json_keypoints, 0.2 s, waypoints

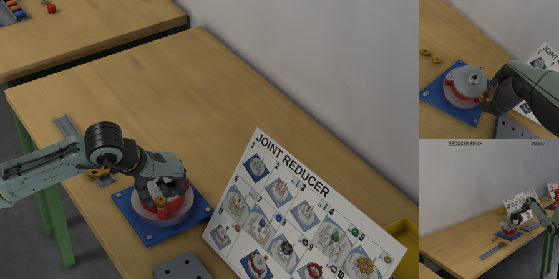R 592 194 924, 0 0 -100, 76 65 -1, 21, tips 19 29 148, 20 84 150, 8 52 90, -13 48 80. Base. Camera 845 -795 1975, -11 75 -66, 99 14 0
{"arm": {"points": [592.3, 194.4, 1043.8, 576.3, 180.8, 923.9, 607.2, 207.0, 923.6], "thumb": [19.4, 28.6, 148.2], "index": [20.1, 84.3, 149.8], "middle": [8.4, 52.2, 89.5], "ring": [-13.4, 48.2, 79.8]}, "base": [0.0, 0.0, 0.000]}

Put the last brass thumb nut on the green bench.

{"arm": {"points": [592.1, 194.4, 1036.7, 576.1, 180.7, 916.8, 607.5, 207.2, 916.6], "thumb": [19.4, 28.3, 148.2], "index": [20.0, 84.5, 149.6], "middle": [8.3, 52.8, 89.0], "ring": [-13.4, 48.5, 79.0]}, "base": [0.0, 0.0, -0.001]}
